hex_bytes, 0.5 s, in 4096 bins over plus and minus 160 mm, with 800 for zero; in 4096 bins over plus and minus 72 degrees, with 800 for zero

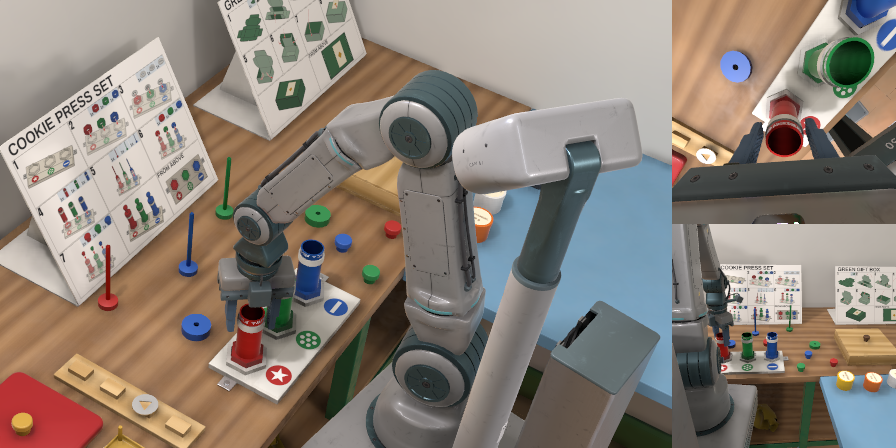R 37 1268 1213, 0 100 1, 98 0 21, 54. Base. Camera 1367, 9 65 75, 99 -13 0

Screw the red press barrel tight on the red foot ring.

8008008007FE7FF24B835800800800
